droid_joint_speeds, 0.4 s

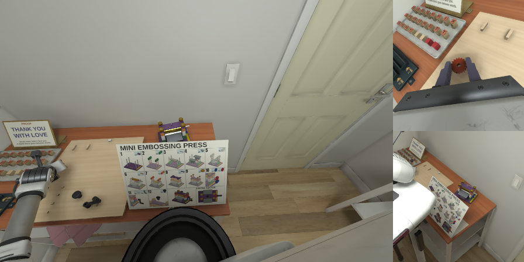R joints -95 72 90 81 135 42 -32, 730 561 68, 63 46 -63, 55 -83 -5, 34. Torso joints 682. Base. Head -15 46. Camera 248 -21 654, 67 -18 -72, -26 -97 0

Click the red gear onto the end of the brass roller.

[0.16, 0.37, -0.01, 0.35, -0.05, 0.47, -0.04, 0.80, -0.001, 0.000, 0.000, 0.000, 0.00, 0.00]
